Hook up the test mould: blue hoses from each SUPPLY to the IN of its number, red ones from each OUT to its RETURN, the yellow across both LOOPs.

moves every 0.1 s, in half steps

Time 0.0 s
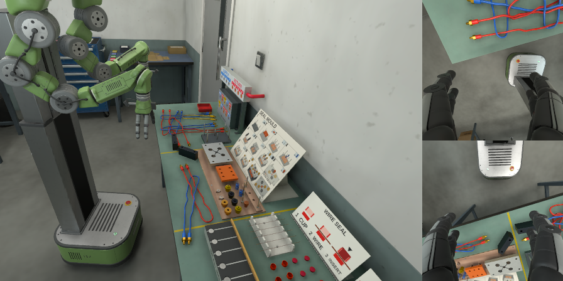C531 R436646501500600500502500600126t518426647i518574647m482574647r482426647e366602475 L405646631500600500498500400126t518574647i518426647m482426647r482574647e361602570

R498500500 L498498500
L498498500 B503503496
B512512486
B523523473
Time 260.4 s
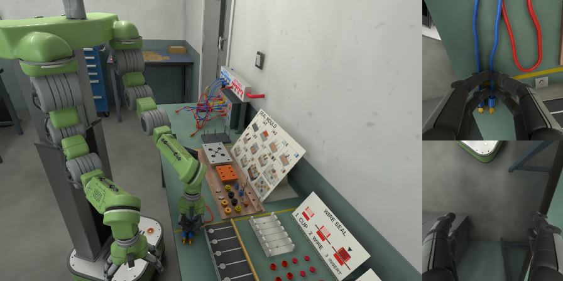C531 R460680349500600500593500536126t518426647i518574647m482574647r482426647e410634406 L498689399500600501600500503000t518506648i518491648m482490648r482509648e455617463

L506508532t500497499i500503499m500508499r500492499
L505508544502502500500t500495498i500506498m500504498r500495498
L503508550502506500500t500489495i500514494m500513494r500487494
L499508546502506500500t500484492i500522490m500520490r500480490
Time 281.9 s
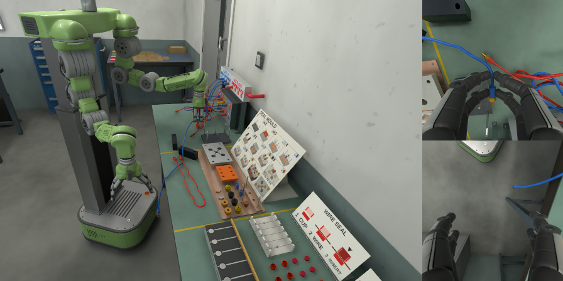C531 R436680430500600500593500536126t518426647i518574647m482574647r482426647e385634486 L494666571499600500487500599002t518507647i518489647m482489646r482511646e422620591

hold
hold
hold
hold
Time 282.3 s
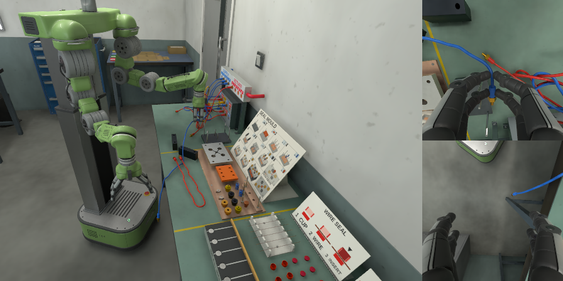C531 R436680430500600500593500536126t518426647i518574647m482574647r482426647e385634486 L494666571499600500487500599002t518507647i518489647m482489646r482511646e422620591

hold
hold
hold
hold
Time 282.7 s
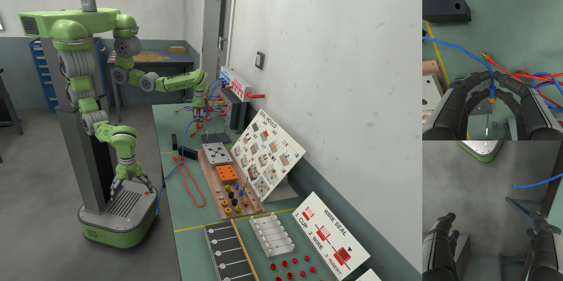C531 R436680430500600500593500536126t518426647i518574647m482574647r482426647e385634486 L494666571499600500487500599002t518507647i518489647m482489646r482511646e422620591

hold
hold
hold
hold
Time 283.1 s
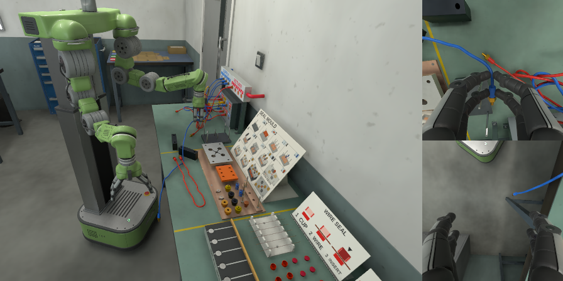C531 R436680430500600500593500536126t518426647i518574647m482574647r482426647e385634486 L494666571499600500487500599002t518507647i518489648m482489646r482511646e422620591

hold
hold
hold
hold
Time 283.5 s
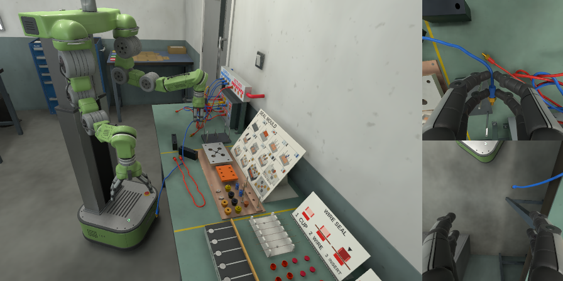C531 R436680430500600500593500536126t518426647i518574647m482574647r482426647e385634486 L494666571499600500487500599002t518507647i518489648m482489646r482511646e422620591

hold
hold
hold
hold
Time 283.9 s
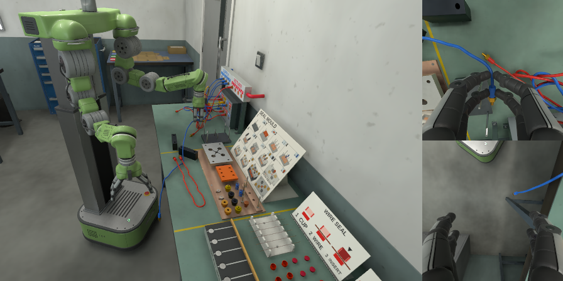C531 R436680430500600500593500536126t518426647i518574647m482574647r482426647e385634486 L494666571499600500487500599002t518507647i518489648m482489646r482511646e422620591

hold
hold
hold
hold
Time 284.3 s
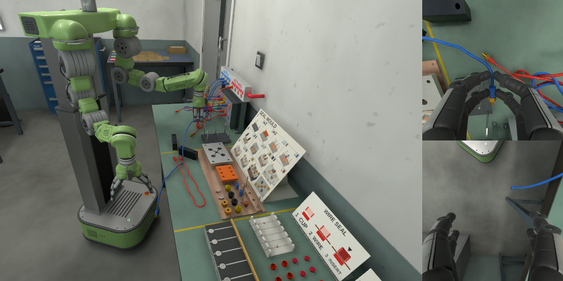C531 R436680430500600500593500536126t518426647i518574647m482574647r482426647e385634486 L494666571499600500487500599002t519507647i518489648m482489646r482511646e422620591

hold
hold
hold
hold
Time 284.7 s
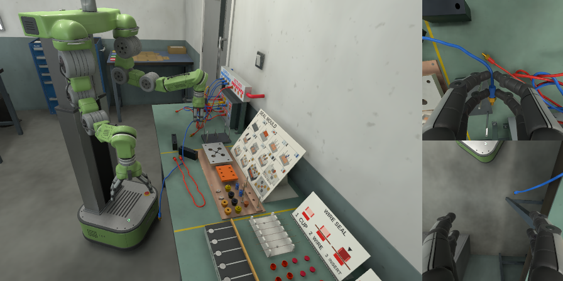C531 R436680430500600500593500536126t518426647i518574647m482574647r482426647e385634486 L494666571499600500487500599002t519507647i518489648m482489646r482511646e422620591

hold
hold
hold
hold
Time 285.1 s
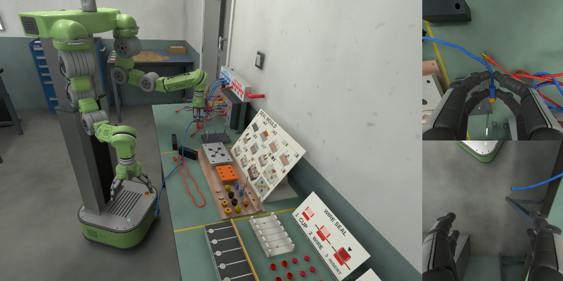C531 R436680430500600500593500536126t518426647i518574647m482574647r482426647e385634486 L494666571499600500487500599002t519507647i518489648m482489646r482511646e422620591

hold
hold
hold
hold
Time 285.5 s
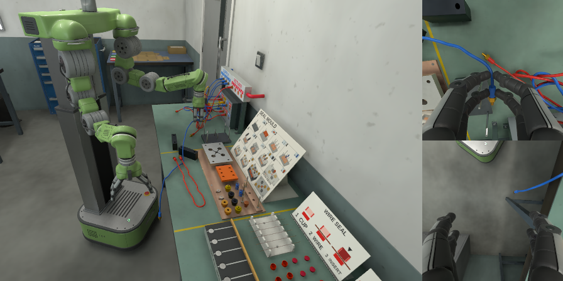C531 R436680430500600500593500536126t518426647i518574647m482574647r482426647e385634486 L494666571499600500487500599002t519507647i518489648m482489646r482511646e422620591

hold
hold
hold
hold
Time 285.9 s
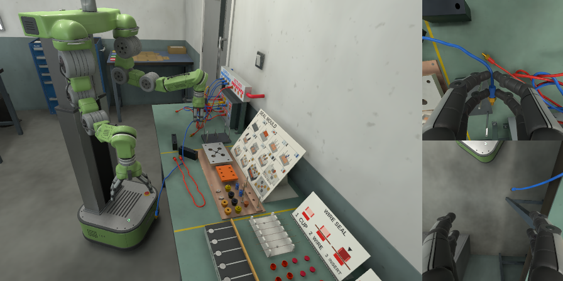C531 R436680430500600500593500536126t518426647i518574647m482574647r482426647e385634486 L494666571499600500487500599002t519507647i518489648m482489646r482511646e422620591

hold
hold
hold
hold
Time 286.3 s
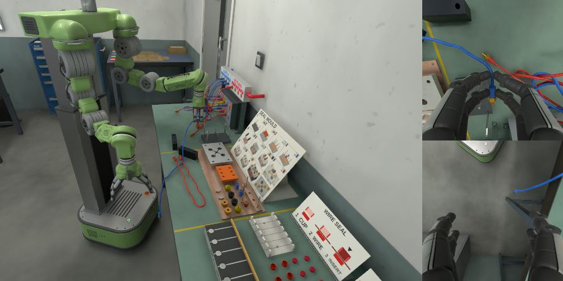C531 R436680430500600500593500536126t518426647i518574647m482574647r482426647e385634486 L494666571499600500487500599002t519507647i518489648m482489646r482511646e422620591

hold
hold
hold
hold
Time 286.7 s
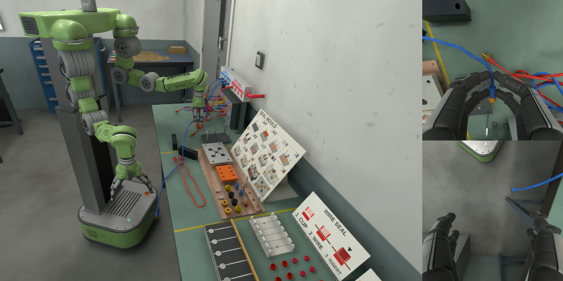C531 R436680430500600500593500536126t518426647i518574647m482574647r482426647e385634486 L494666571499600500487500599002t519507647i518489648m482489646r482511646e422620591

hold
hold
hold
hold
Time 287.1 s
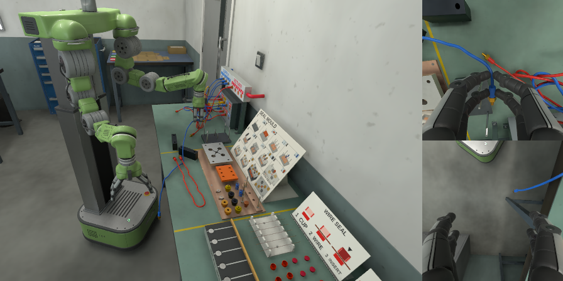C531 R436680430500600500593500536126t518426647i518574647m482574647r482426647e385634486 L494666571499600500487500599002t519507647i518489648m482489646r482511646e422620591

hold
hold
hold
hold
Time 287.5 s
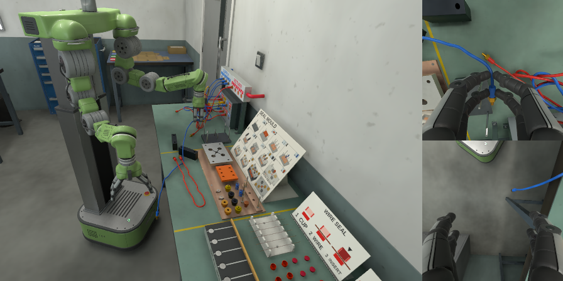C531 R436680430500600500593500536126t518426647i518574647m482574647r482426647e385634486 L494666571499600500487500599002t519507647i518489648m482489646r482511646e422620591

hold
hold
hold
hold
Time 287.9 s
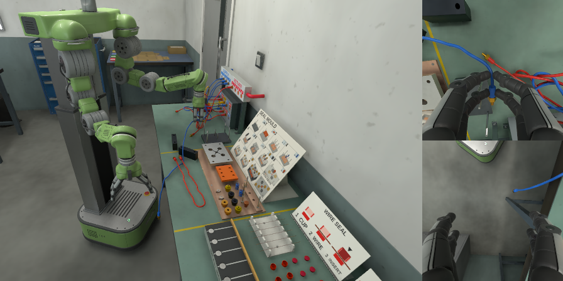C531 R436680430500600500593500536126t518426647i518574647m482574647r482426647e385634486 L494666571499600500487500599002t519507647i518489648m482489646r482511646e422620591

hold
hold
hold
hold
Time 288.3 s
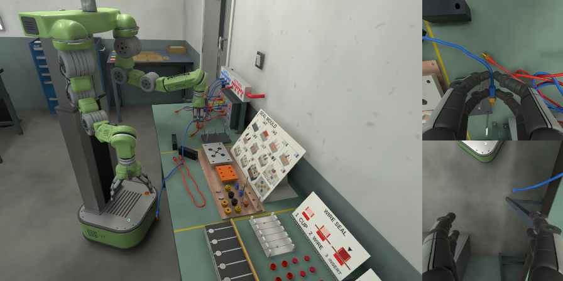C531 R436680430500600500593500536126t518426647i518574647m482574647r482426647e385634486 L494666571499600500487500599002t519507647i518489648m482489646r482511646e422620591

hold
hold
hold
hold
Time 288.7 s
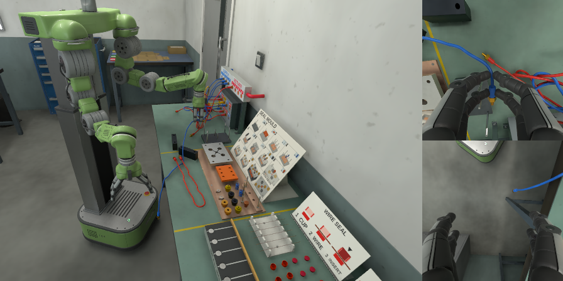C531 R436680430500600500593500536126t518426647i518574647m482574647r482426647e385634486 L494666571499600500487500599002t519507647i518489648m482489646r482511646e422620591

R513492513498490502500t500505500i500495500m500495500r500505500
R527486524498478502500t500511500i500489500m500489500r500511500
R536482530498470504500t500512500i500489500m500489500r500511500
R544478535496466504500t500510500i500489500m500489500r500511500
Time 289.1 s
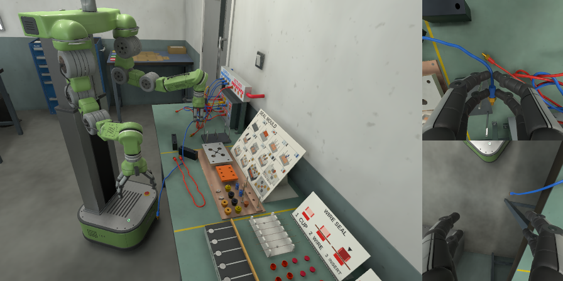C531 R440678433499600499589502546116t518434647i518566647m482566647r482434647e388633487 L494666571499600500487500599002t519507647i518489648m482489646r482511646e422620591

R548478537496466506500t500507500i500489500m500489500r500511500
R546478537498466506500t500505500i500489500m500489500r500511500
R546480535498464504500t500505500i500489500m500489500r500511500
R548484537498464504500t500506500i500489500m500489500r500511500
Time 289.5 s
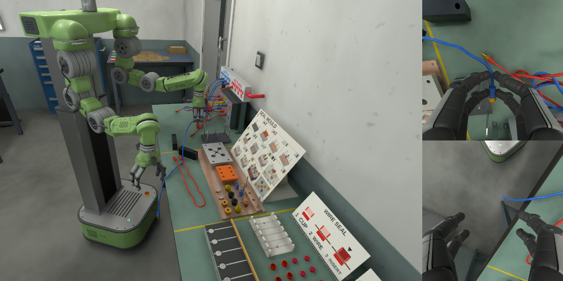C531 R452673442495600494571507570092t518444647i518552647m482552647r482448647e393631488 L494666571499600500487500599002t519507647i518489648m482489646r482511646e422620591

R549488541498466504500t500507500i500489500m500489500r500511500
R551496543498466502500t500508500i500489500m500489500r500511500
R553506545498468500500t500508500i500496500m500496500r500504500
R555514548500468498500t500509500i500496500m500496500r500504500
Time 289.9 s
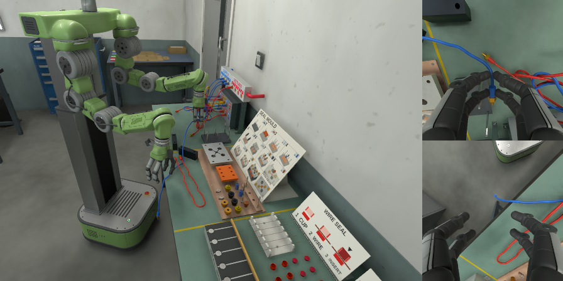C531 R463673451494599491550511586072t518453647i518540647m482540647r482460647e400630489 L494666571499600500487500599002t519507647i518489648m482489646r482511646e422620591

R557518550500470498500t500509500
R557520550500470500500t500501500i500493499m500493499r500507499
R555520548500470500500t500510498i500479496m500479496r500521496
R551518545500472498500t500502499i500498499m500498499r500502499
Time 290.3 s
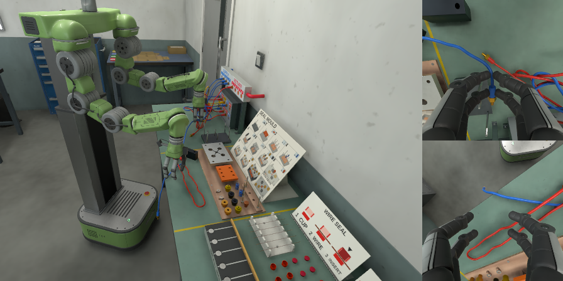C531 R476677462496599490528511595058t518460647i518533646m482533646r482467646e407632492 L494666571499600500487500599002t519507647i518489648m482489646r482511646e422620592

R540514537500478498500t500502500i500505501m500505501r500495501
R526510526500486498500i500511502m500511502r500489502
R513504513500492498500
hold
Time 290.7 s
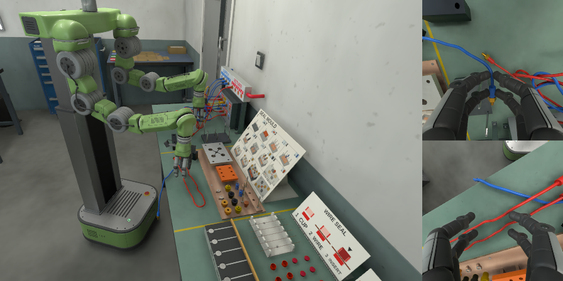C531 R483680468498599489517511598059t518462647i518537647m482537647r482463647e411632493 L494666571499600500487500599002t519507647i518489648m482489646r482511646e422620592

hold
hold
hold
R498498502
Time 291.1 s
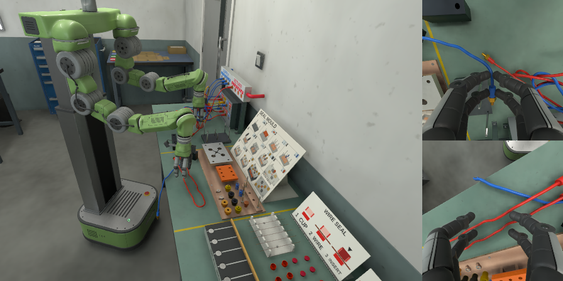C531 R483680468498599490516511598060t518462647i518537647m482537647r482463647e411632493 L494666571499600500487500599002t519507647i518489648m482489646r482511646e422620592

R496498502
hold
hold
hold
